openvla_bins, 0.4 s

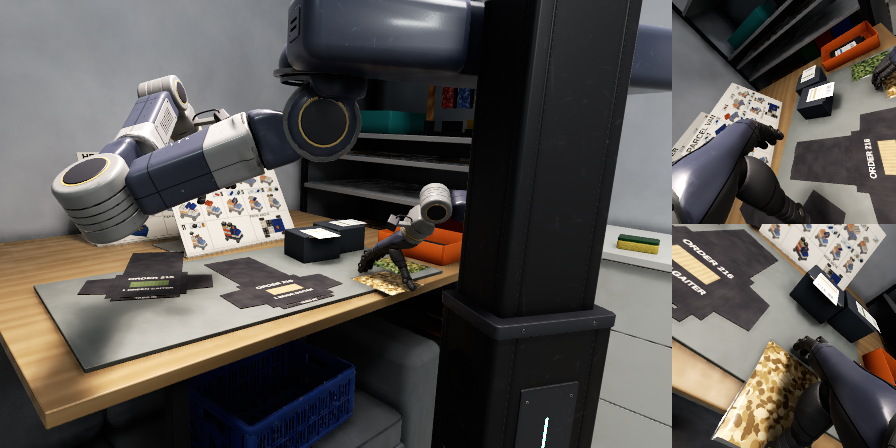R 119 140 1096, -4 98 20, -65 -18 74, 96, tips 15 -34 108, 21 129 108, 4 129 109, -13 130 106, -30 124 85. L -258 -72 996, 1 93 36, -31 34 -89, 96, tips 15 12 123, 21 -106 124, 4 -106 125, -13 -107 122, -28 -104 102. Base. Camera 363, 4 -98 -20

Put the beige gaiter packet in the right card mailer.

130 118 125 128 116 125 255 128 136 135 128 123 132 128 120 135 128 119 135 130 121 136 128 128 128 128 128 128 255 128 128 128 128 128 128 128 128 128 128 128 128 128 128 128 128 128 128
